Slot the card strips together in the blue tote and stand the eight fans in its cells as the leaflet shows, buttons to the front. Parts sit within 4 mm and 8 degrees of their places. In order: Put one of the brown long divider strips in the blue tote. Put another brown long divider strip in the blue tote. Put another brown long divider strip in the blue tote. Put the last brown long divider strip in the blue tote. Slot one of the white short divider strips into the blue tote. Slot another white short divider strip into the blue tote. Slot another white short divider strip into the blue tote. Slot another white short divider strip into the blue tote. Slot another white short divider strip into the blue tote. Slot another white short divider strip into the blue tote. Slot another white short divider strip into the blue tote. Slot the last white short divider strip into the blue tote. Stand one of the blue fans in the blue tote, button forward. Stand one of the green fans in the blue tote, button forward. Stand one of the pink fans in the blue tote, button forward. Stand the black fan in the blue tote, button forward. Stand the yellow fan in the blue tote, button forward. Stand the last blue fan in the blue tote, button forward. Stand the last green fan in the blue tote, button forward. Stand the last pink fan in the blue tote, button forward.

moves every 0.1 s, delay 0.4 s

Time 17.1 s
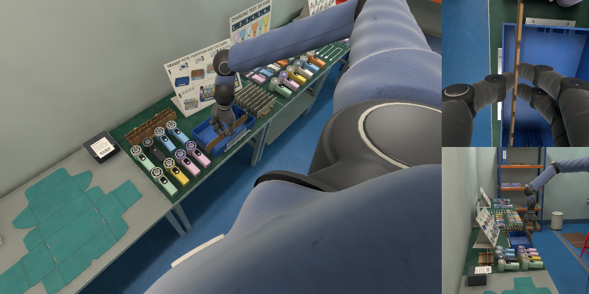C556 R502693401498600502429497570000t500491676i515510677m485510677e599560398

R506499505500500501500
R512499511499500502500
R515500514499500503500
R514501513499500502500
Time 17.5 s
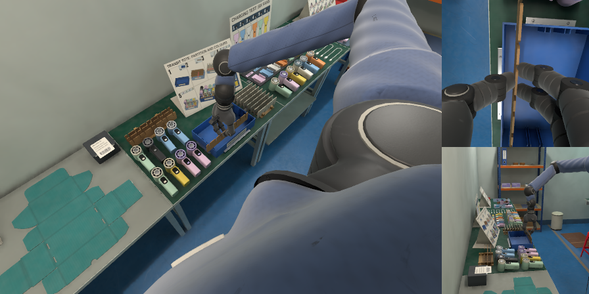C556 R502693401499600502429497570000t500491676i515510677m485510677e600560398

R510502509
R505500504500500501500
R501499501
hold
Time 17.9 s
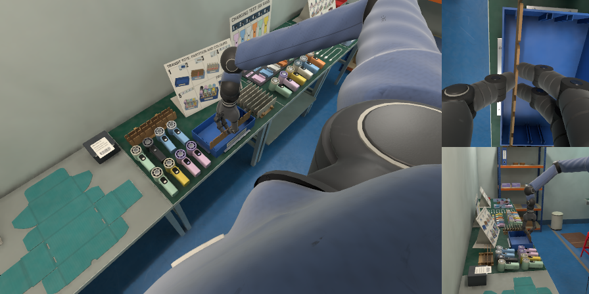C556 R507694406496600501429496570000t500491676i515510677m485510677e605560395

hold
hold
R500501500
R500503501
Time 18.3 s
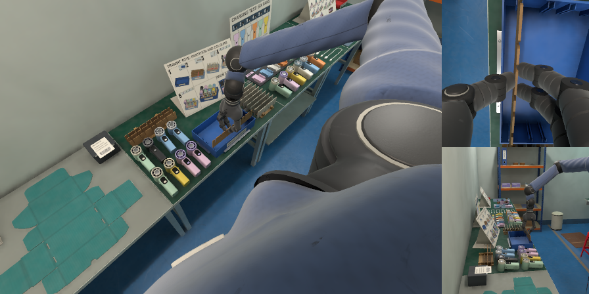C556 R509695408495600501429496570000t500491676i515510677m485510677e608559394

R501503501
R502501501
R501501500501500499500
R499503498502500498500
R498505497
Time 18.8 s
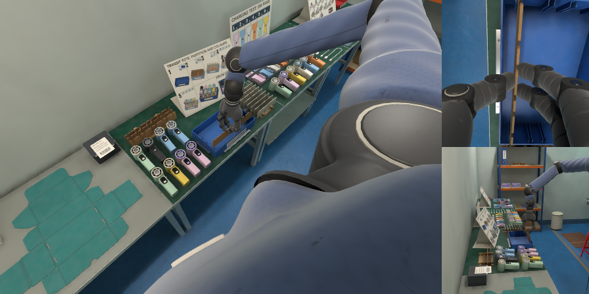C556 R509696409495600501429496570000t500491676i515510677m485510677e607560394

R499506497501500499500
R500504498
hold
Rt500520490i500484492m500484492
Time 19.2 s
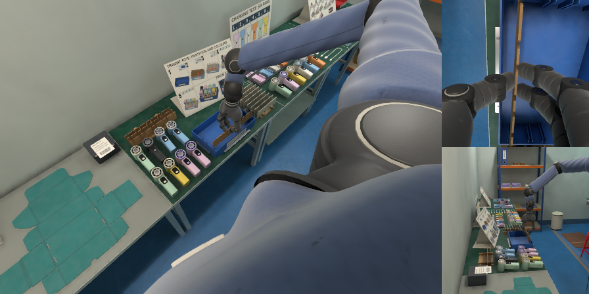C556 R509698409497600502429496570000t500491676i515510677m485510677e606560394

hold
hold
hold
hold
R499498499
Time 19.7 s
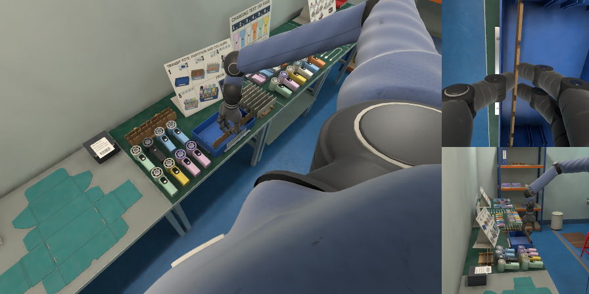C556 R509700409497600503429496570000t500490676i515510677m485510677e605561395

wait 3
R500502499
R500506499
R500509498
R500509498
R500509498
R500509498
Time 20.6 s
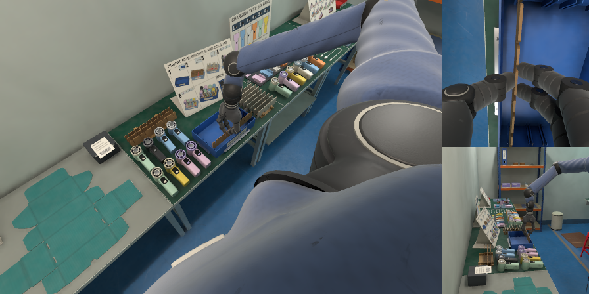C556 R509700409497600503429496570000t500490676i515510677m485510677e605562395

hold
R500500499
hold
hold
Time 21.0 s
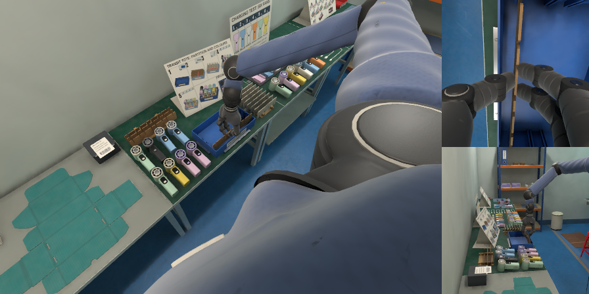C556 R509704409497600502429496570000t500490676i515510677m485510677e604564395

Rt500510496i500492497m500492497
Rt500501500i500499500m500499500
Rt500499500i500501500m500501500
Rt500498500i500503500m500503500
Rt500498499
hold
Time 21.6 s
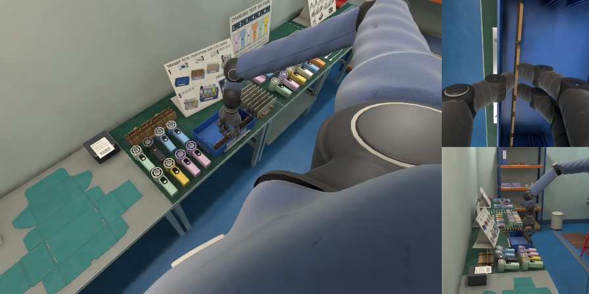C556 R509706409497600503429496570000t500490676i515510677m485510677e603564396

hold
Rt500498500
R499494499499500499500t500498501
R497485501498501497500t500498501i500501500m500501500e491494505
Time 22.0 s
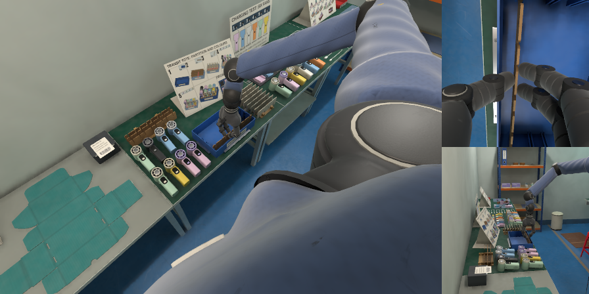C556 R509706409497600503429496570003t500488676i515513678m485513678e603564395

R494483504498501497500
R492488506t500499500
R493500505
R495511503
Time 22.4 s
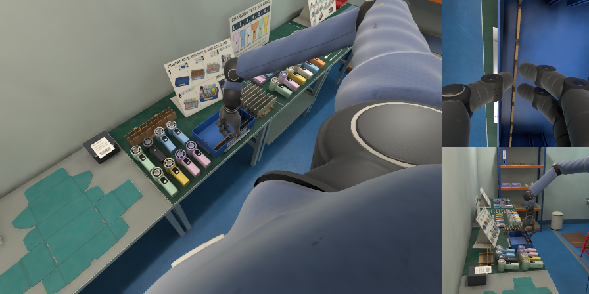C556 R509705409498600502429497570005t500486676i515513678m485513678e603564396

R498515500
R500510500
R501497497
R503481493501499502500
